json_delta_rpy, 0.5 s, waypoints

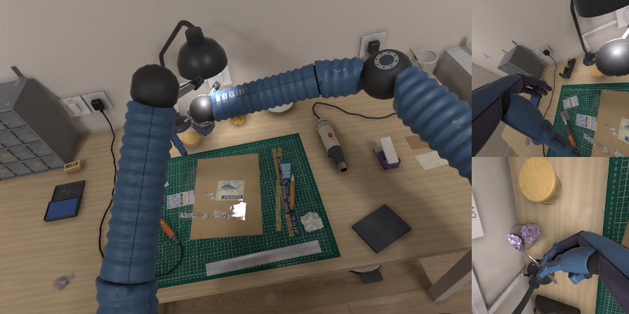R 1096 -303 824, 94 -16 -29, -32 -14 -94, 0, tips 15 32 144, 23 47 142, 6 45 142, -10 36 57. L 890 -67 1033, 0 0 -100, -100 0 0, 116, tips 15 27 139, 23 -111 142, 6 -111 142, -11 -112 137. Camera 358 172 1574, 49 -42 -77, -77 -61 -16

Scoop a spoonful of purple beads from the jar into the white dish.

{"right": {"position": {"x": 0.1, "y": 0.5, "z": 0.0}, "thumb": {"thumb_x": 0.6, "thumb_y": 11.2, "thumb_z": -0.6}, "index": {"index_x": -1.6, "index_y": -5.8, "index_z": -2.2}, "middle": {"middle_x": -0.2, "middle_y": -5.1, "middle_z": -2.7}, "ring": {"ring_x": 0.0, "ring_y": -0.9, "ring_z": 0.9}}, "left": {"position": {"x": -0.1, "y": 0.0, "z": 0.1}, "rotation": {"roll": 0.0, "pitch": -0.1, "yaw": 0.0}}}
